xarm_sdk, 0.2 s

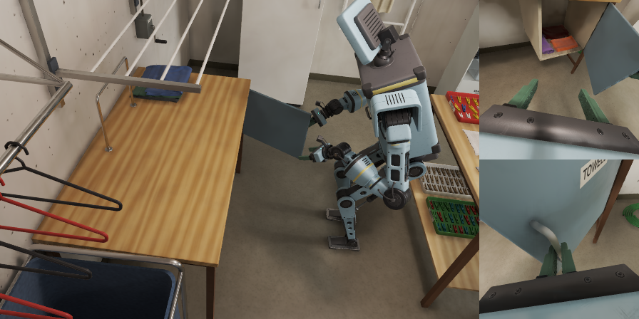R 356 -251 624, 77 28 -58, 35 -94 1, 10. L 371 129 740, 66 -46 -60, -58 -82 0, 80. Base. Camera 610 1558 1994, 5 -73 -69, -99 -12 6
right.set_servo_cartesian([355.7, -251.0, 623.7, 179.3, -54.7, 21.2])
right.set_gripper_position(77)
left.set_servo_cartesian([370.6, 128.7, 740.2, -179.7, -53.1, -35.4])
left.set_gripper_position(616)
base.move(0.0, 0.0, 0.0)

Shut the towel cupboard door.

right.set_servo_cartesian([374.1, -207.4, 622.5, 181.4, -55.5, 18.5])
right.set_gripper_position(62)
left.set_servo_cartesian([370.7, 128.6, 740.2, -179.7, -53.1, -35.4])
base.move(0.1, 0.1, 0.0)
